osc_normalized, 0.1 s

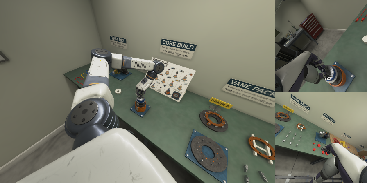R 343 -523 1266, 0 0 -100, 100 0 0, 96, tips 15 -12 123, 21 106 124, 4 106 125, -13 107 122, -28 104 102. L 375 455 1038, -1 -1 -100, 100 -1 -1, 11, tips 15 -33 125, 24 -58 125, 6 -60 125, -11 -43 56, -22 -42 51. Base. Head 57 43. Camera 95 69 1512, 40 61 -69, 84 -54 0

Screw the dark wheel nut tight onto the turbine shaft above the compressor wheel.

[0.000, 0.000, 0.000, 0.000, 0.000, 0.000, -1.00, 0.000, 0.000, 0.000, 0.000, 0.000, 0.000, 0.000, 0.000, 0.000, 0.000, 0.000, 0.000, 0.000, 0.000, 0.000, 0.000, 0.000, 0.000, 0.000, 0.000, 0.000, 0.49, 0.000, 0.007, 0.000, -0.001, -0.014, -0.001, 0.000, -0.010, 0.000, 0.001, 0.004, 0.010, -0.001, 0.003, 0.009, 0.000, 0.000, 0.000, 0.000, 0.000]
